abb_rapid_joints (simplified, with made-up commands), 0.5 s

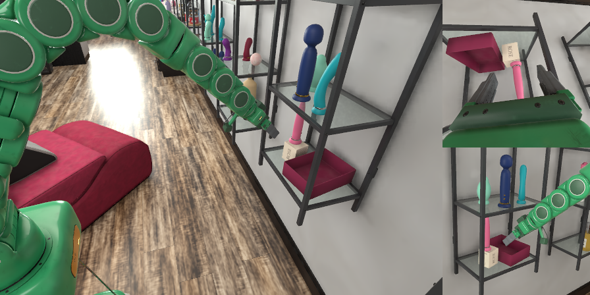R joints -11 12 -3 24 6 2 0, 825 171 971, 67 12 -74, -17 99 0, 84. Camera 410 -482 1416, 29 77 -57, 93 -36 0
MoveAbsJ [-10.9,11.7,-2.8,24.1,6.4,2.0,0.0], v10, fine, tool0;
g_MoveTo 84.0;

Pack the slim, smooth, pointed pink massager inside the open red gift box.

MoveAbsJ [-9.6,15.3,-3.3,22.1,6.6,-1.7,0.5], v200, fine, tool0;
g_MoveTo 81.0;
